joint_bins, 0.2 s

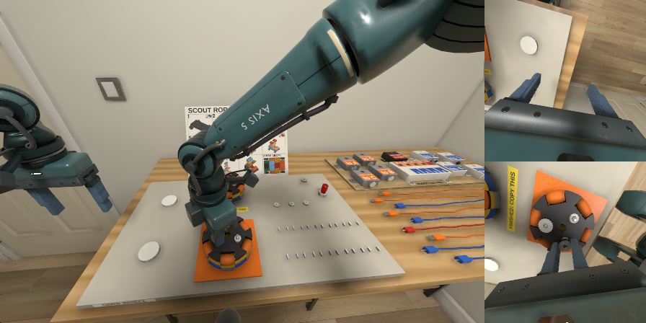R joints 141 -5 -129 106 -35 50 127, 342 38 93, 0 0 -100, -84 -54 0, 22. L joints 109 71 -90 114 -77 104 -134, 385 323 158, 0 0 -100, -1 100 0, 90. Torso joints 296. Base. Head -4 32. Camera 118 -6 425, 84 -6 -53, -7 -100 0

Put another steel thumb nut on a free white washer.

120 135 136 128 113 134 91 87 128 128 128 128 128 128 128 209 128 128 128 128 128 128
